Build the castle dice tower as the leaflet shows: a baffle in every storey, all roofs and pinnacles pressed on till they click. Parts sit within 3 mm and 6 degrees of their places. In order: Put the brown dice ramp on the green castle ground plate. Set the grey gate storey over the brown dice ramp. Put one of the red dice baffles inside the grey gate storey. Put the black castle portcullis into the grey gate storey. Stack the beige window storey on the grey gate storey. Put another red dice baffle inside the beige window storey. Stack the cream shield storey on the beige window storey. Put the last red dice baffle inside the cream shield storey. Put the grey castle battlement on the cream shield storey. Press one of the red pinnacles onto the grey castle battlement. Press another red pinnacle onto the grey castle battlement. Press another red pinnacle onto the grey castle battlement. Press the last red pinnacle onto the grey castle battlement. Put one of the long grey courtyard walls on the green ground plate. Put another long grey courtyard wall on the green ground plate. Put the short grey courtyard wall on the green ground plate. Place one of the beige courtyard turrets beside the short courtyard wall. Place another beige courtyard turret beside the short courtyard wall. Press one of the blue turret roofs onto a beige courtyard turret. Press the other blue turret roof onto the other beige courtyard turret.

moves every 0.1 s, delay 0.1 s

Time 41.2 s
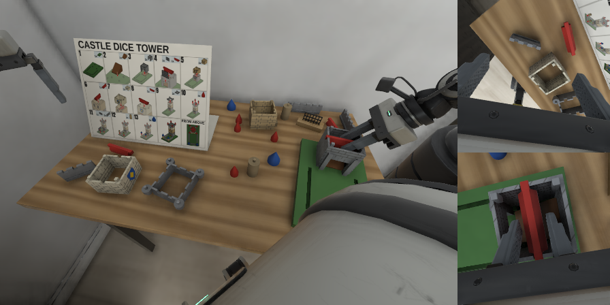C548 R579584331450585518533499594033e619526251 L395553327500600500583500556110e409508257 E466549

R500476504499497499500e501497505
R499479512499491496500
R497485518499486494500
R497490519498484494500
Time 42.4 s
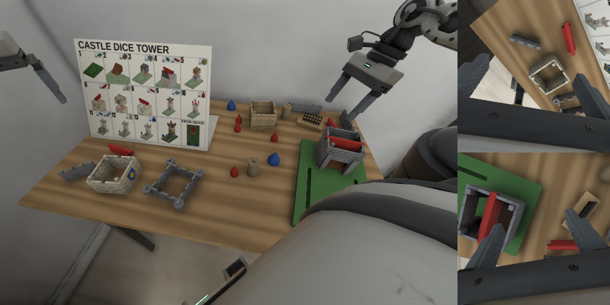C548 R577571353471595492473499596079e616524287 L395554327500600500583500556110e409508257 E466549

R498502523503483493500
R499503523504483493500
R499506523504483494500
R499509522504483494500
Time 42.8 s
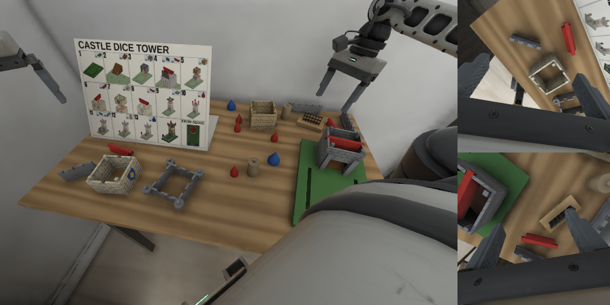C548 R576572363483598490448499586079e610526299 L395554327500600500583500556110e409508257 E466549

R499513520504483494500
R499516517505483494500
R499519514506482495500
R500520511506482495500
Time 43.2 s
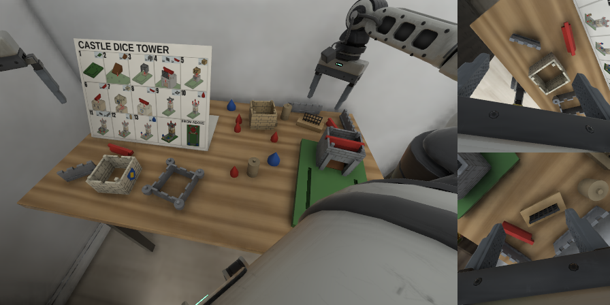C548 R576578371494600494428500569079e605528307 L395554327500600500583500556110e409508257 E466549

R500522508505485496500
R500523505504489497500
R501518502503493498500
R501509501
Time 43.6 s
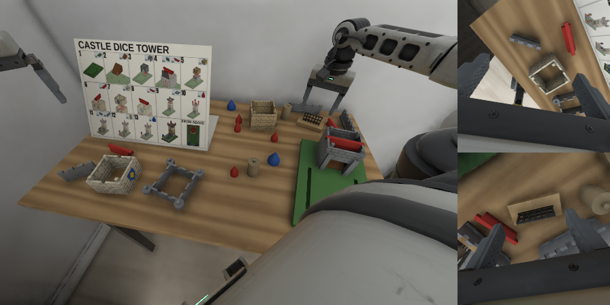C548 R576587374500600500415500553079e604529308 L395554327500600500583500556110e409508257 E466549

hold
hold
hold
R499507499
R499514499
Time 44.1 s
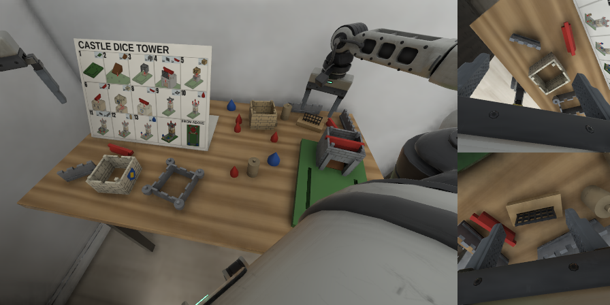C548 R576589374500600500414500552079e605529308 L395554327500600500583500556110e409508257 E466549

R499518499
R500517499
R500510500
hold
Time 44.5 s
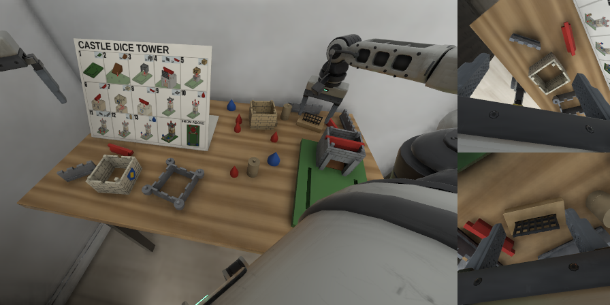C548 R576595374500600500414500552079e604530308 L395554327500600500583500556110e409508257 E466549

hold
R500500500500500500460
R500500500500500500460
R500500500500500500460
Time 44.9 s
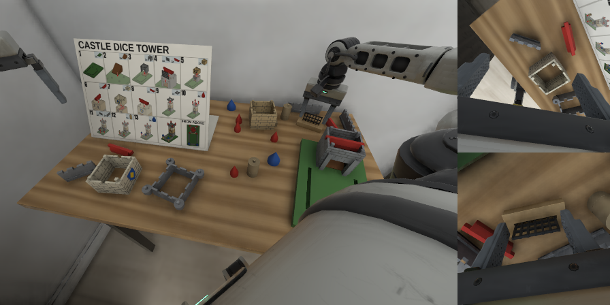C548 R575596374500600501414500552060e604530308 L395554327500600500583500556110e409508257 E466549

R500500500500500500490
R500498500500500500490
R500489500500500500490
R500477498
R499468487500499500500
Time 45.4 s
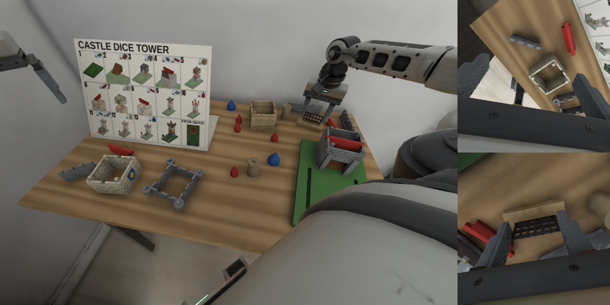C548 R575594374500600500414500552060e604529308 L395554327500600500583500556110e409508257 E466549

R499465474500497500500
R499466464499496500500e517493475
R499467460499496500500
R498470458499496501500
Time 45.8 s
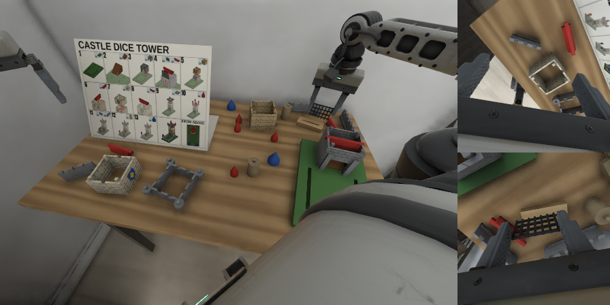C548 R575580364500600501413500549060e610526300 L395554327500600500583500556110e409508257 E466549

R498471456499495501500
R498473455499495500500
R498475454499495500500
R498478452499496500500
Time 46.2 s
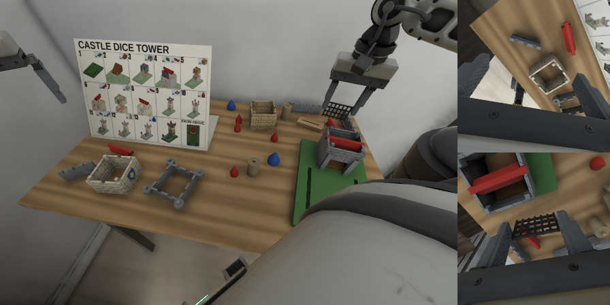C548 R575567345500600501410500543060e616523287 L395554327500600500583500556110e409508257 E466549

R498484451499496501500e507486459
R498500454499495501500e504482456
R498515460499495500500
R499524474499497500500
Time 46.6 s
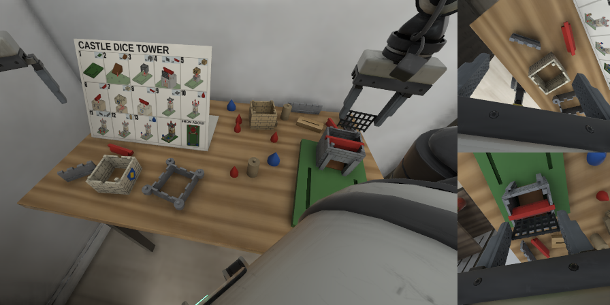C548 R574562325500600501407500537060e619519269 L395554327500600500583500556110e409508257 E466549

R499524489
R500515497
R500505500
hold
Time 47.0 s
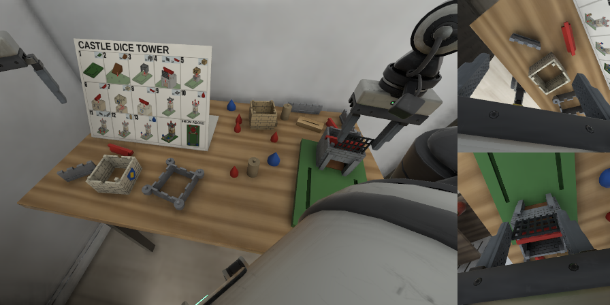C548 R574570318500600500406500534060e619518262 L395554327500600500583500556110e409508257 E466549

R500500500
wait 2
R500502501500499500500
R500504501500498501500
R500509501
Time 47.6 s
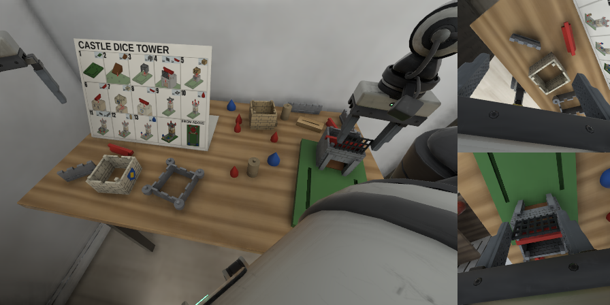C548 R574571318500600500406500533060e619518262 L395554327500600500583500556110e409508257 E466549

R500513500501500500500
R500512500
R500510500
R500513500
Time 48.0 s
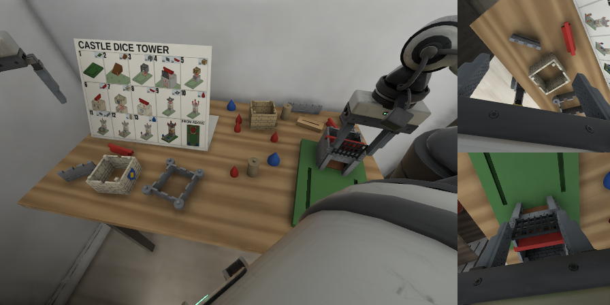C548 R574576318500600501406500533060e619518262 L395554327500600500583500556110e409508257 E466549

R500516500
R500516500
R500514500
R500508500
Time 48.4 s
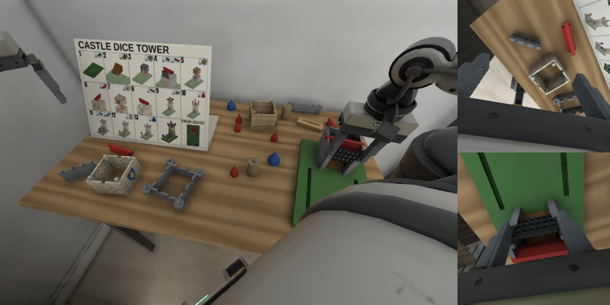C548 R574583318500600500405500533060e619517262 L395554327500600500583500556110e409508257 E466549

R500503500
hold
hold
R500502500499500500512
hold
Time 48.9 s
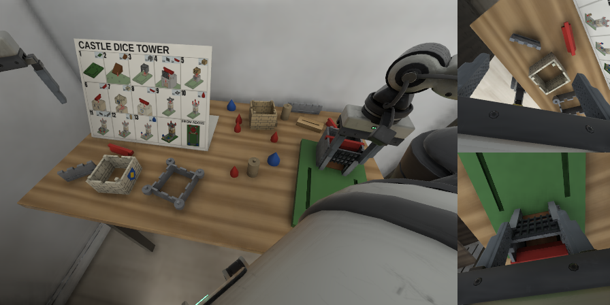C548 R574584318500600501405500533060e619517263 L395554327500600500583500556110e409508257 E466549

hold
hold
R500493500
R500482500e502504494
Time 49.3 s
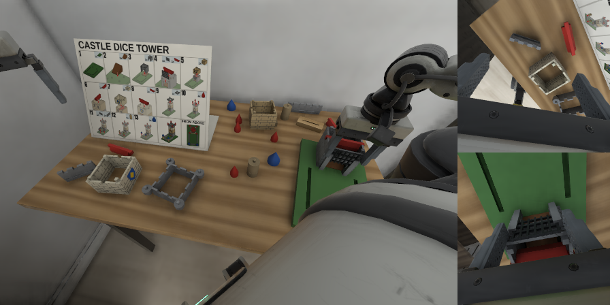C548 R574584318500600500405500533072e619517263 L395554327500600500583500556110e409508257 E466549

R494474503500503500500
R484474510500508500500
R476480517500513500534
R472489521500517500500
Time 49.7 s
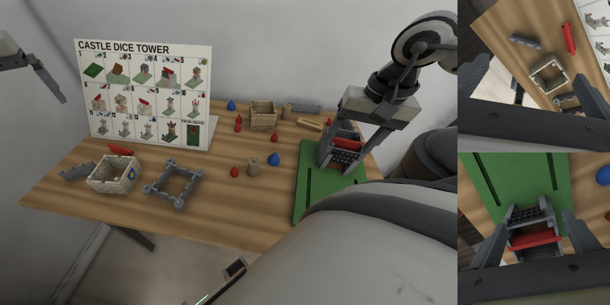C548 R569573321500600501408500540072e619518266 L395554327500600500583500556110e409508257 E466549

R470496524500518500500
R470500527500518500500
R472502528500519500500
R474503529500519501500
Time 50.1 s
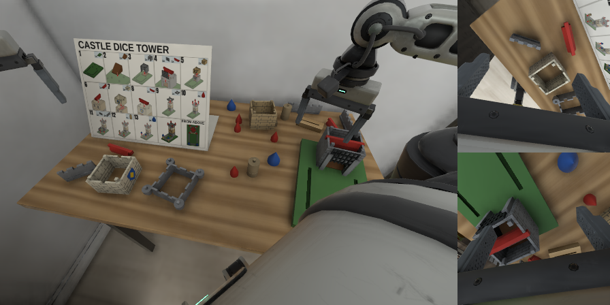C548 R556572332500600500423500563106e615520287 L395554327500600500583500556110e409508257 E466549

R475504531500519501500
R476505532500518500500
R478506532500518500500
R479506533501519500500
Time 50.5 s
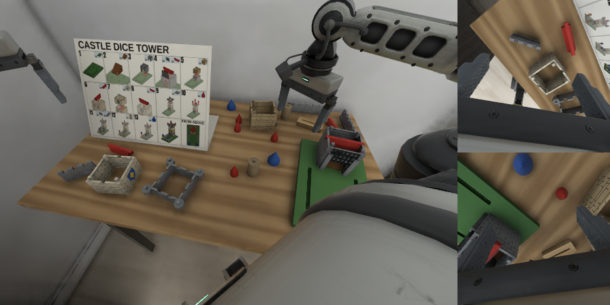C548 R546573345500600499443500582106e607526305 L395554327500600500583500556110e409508257 E466549

R481507534501519500500
R482507535501518500500
R485508535501518500500
R486509536501518500500e475506521
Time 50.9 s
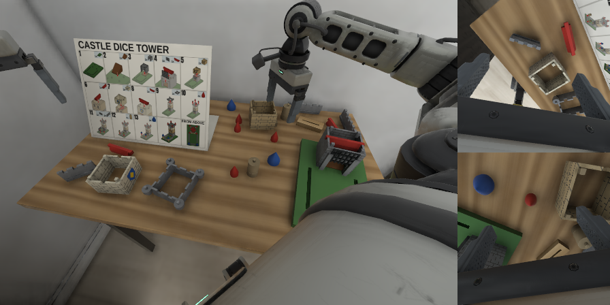C548 R538576360500600500469500595106e596533317 L395554327500600500583500556110e409508257 E466549

R488510536500518500500
R490510537501519500500
R492513533501515500500
R495515527501509500500
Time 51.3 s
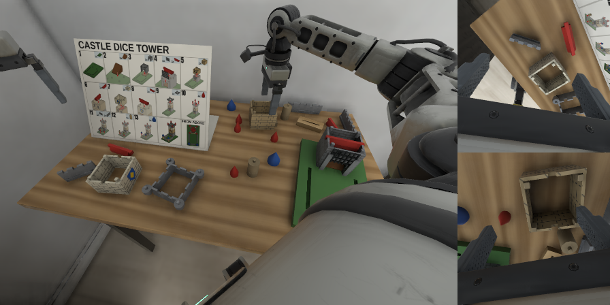C548 R533581376500600499496501600106e585536325 L395554327500600500583500556110e409508257 E466549

R498512518501504500500
R500506508
hold
hold
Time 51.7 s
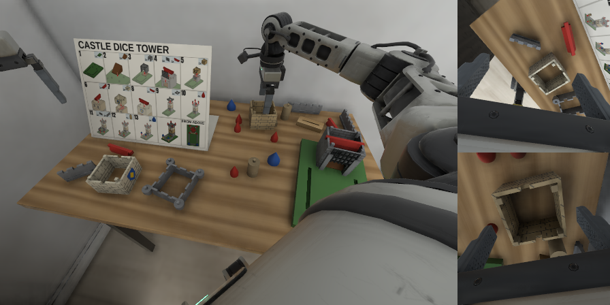C548 R531585382500600500502500600106e579538329 L395554327500600500583500556110e409508257 E466549

R500500500500500500500
hold
R500500500
R500506500
R501516499
R501524499
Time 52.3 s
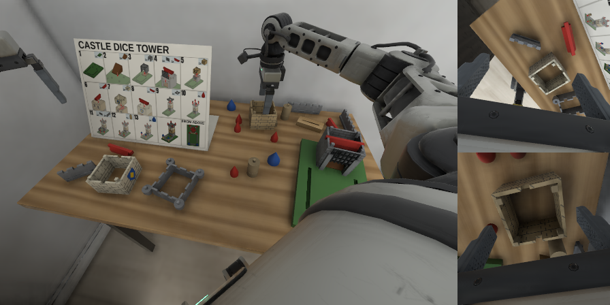C548 R531586382500600500502500600106e579538329 L395554327500600500583500556110e409508257 E466549

R500525499
R500519500
R500509500
R500502500
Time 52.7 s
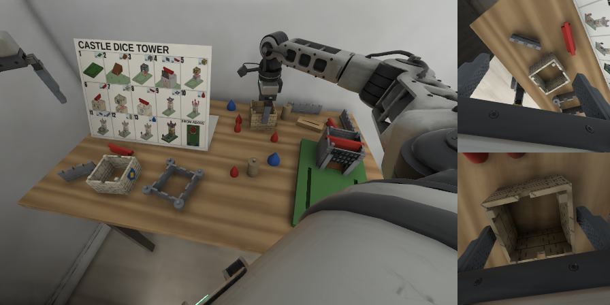C548 R532596382500600500502500600106e580541328 L395554327500600500583500556110e409508257 E466549

hold
R500500500500500499460
R500500500500500499460
R500500500500500500460
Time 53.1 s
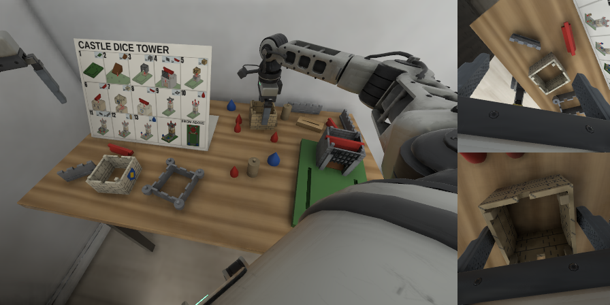C548 R532596382500600500502500600105e580541328 L395554327500600500583500556110e409508257 E466549

R500500500500500500490
R501494499500500500490
R501484496500501500490
R502477492500506500500
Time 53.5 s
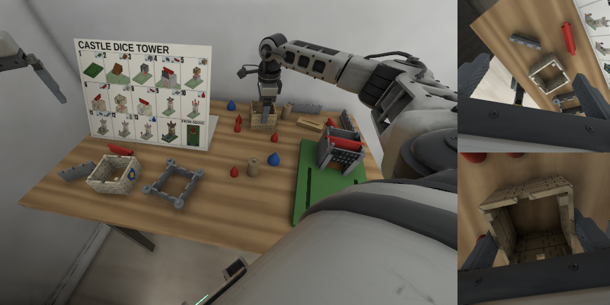C548 R532596381501600500502500600088e580541328 L395554327500600500583500556110e409508256 E466549

R503476487500512500500
R505478484500517500500
R506479483500519500500
R507480482500519500500
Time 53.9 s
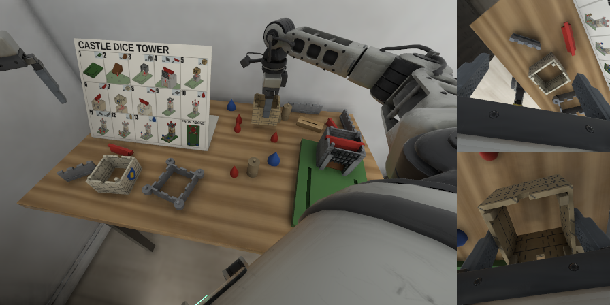C548 R533586376501600500518500598088e584538326 L395554327500600500583500556110e409508257 E466549

R508481482500519500500
R509482482499518500500
R509482482499518501500
R510483481500519500500
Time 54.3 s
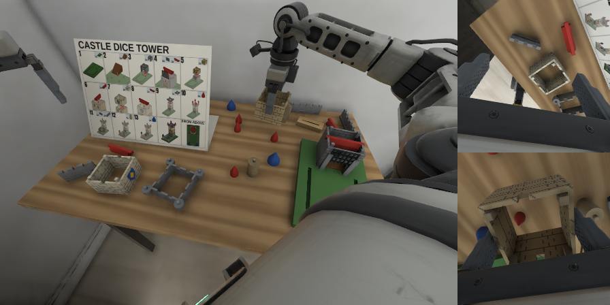C548 R537578369501600500545500589088e590535322 L395554327500600500583500556110e409508257 E466549

R511483481500519500500
R511484482500518500500
R512485481499518500500
R514486481499519500500
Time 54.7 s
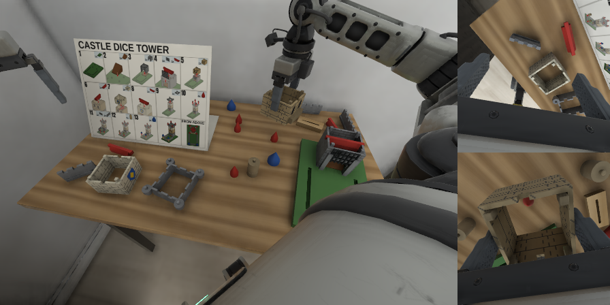C548 R541571361500600500568500573088e596532317 L395554327500600500583500556110e409508257 E466549

R515486482500519500500
R516488481500518500500
R516489481500518500500
R517490482500519500500
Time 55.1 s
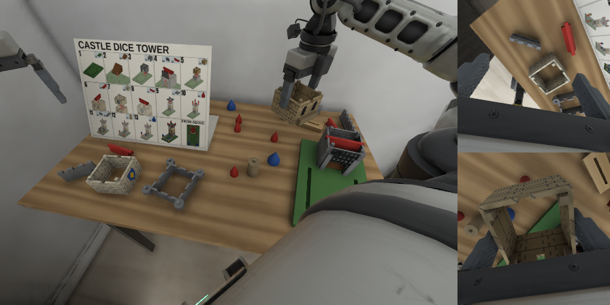C548 R548565352500600500586500551088e603528310 L395554327500600500583500556110e409508257 E466549

R518491482499519500500
R519493482499518500500
R520495483500518500500
R522497484500519500500e513495474
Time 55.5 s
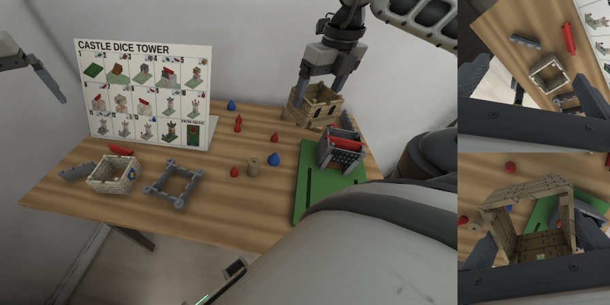C548 R555561344500600500597500525088e610524300 L395554327500600500583500556110e409508257 E466549

R522498484500519500500
R522500485500518500500
R523503486499518500500
R523505488499518500500
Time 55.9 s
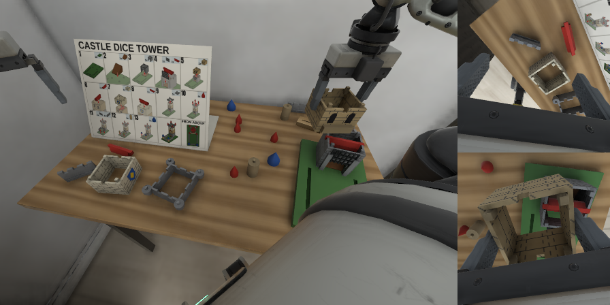C548 R565561338500600501600500497088e615522288 L395554327500600500583500556110e409508257 E466549

R523507489500519500500
R522511490500515499500
R519514492500509499500
R513513496500504500500
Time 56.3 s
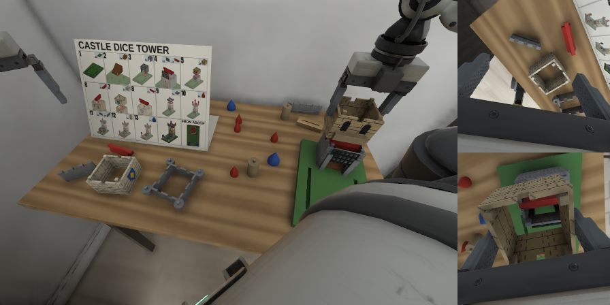C548 R575564333500600500596500471088e618519276 L395554327500600500583500556110e409508257 E466549

R506506498
hold
hold
hold
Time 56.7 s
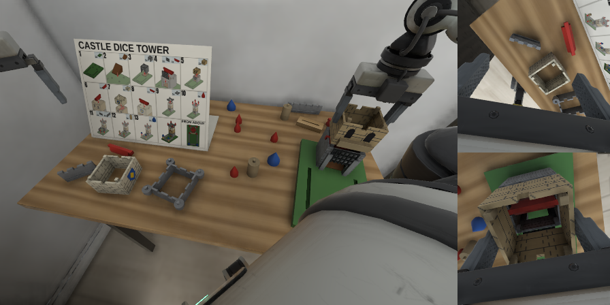C548 R578567331500600500594500467088e618519271 L395554327500600500583500556110e409508257 E466549

R500502501
R499504501
R499505500
R500506500
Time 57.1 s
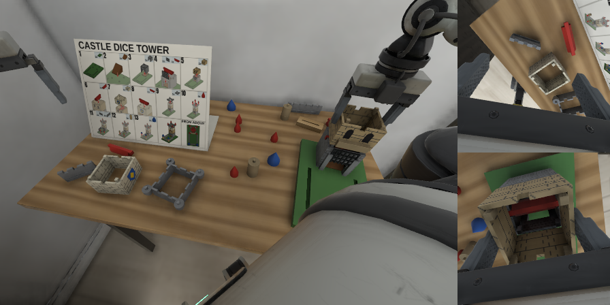C548 R578569332500600500595500467088e618519272 L395554327500600500583500556110e409508257 E466549

R500507500
R500506500500501500500
R500503500
R500501500500500500500
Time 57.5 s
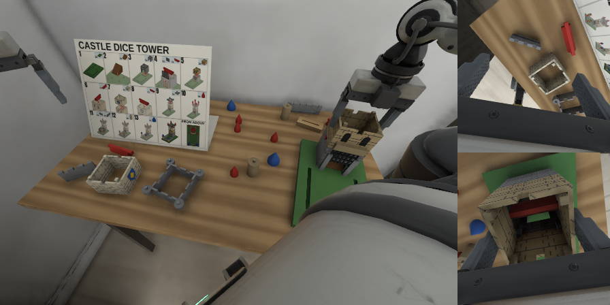C548 R578571331500600500594500467088e618518272 L395554327500600500583500556110e409508257 E466549

hold
hold
R500502500500500500516
hold
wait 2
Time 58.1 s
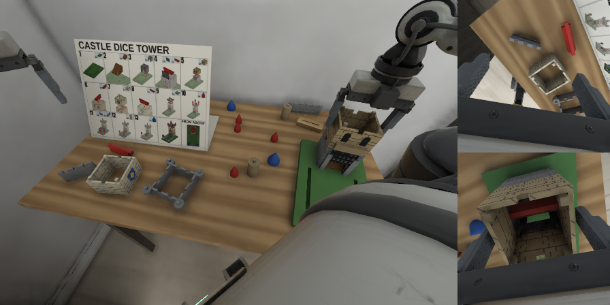C548 R578572331500600499594500467104e618518272 L395554327500600500583500556110e409508257 E466549

R500493500
R500482501
R502470504e500503505
R505460510e498497511
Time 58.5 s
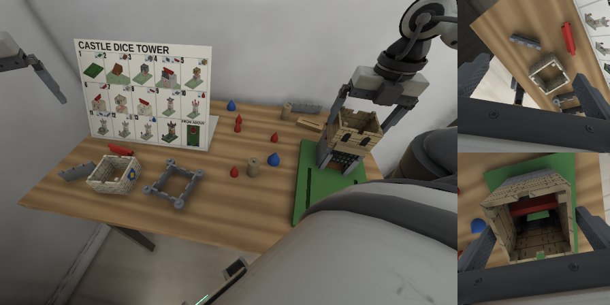C548 R578568332500600500594500467104e618518272 L395554327500600500583500556110e409508257 E466549

R510466520e495486515
R516486533e494485519
R519508540500498500460
R519524540500494500460
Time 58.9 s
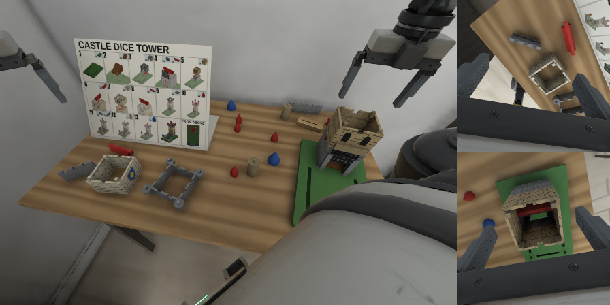C548 R583555340500600499594500467104e617514279 L395554327500600500583500556110e409508257 E466549

R518534536501490499460
R517539533501488499478
R515542531501487500500
R514543529501486500500
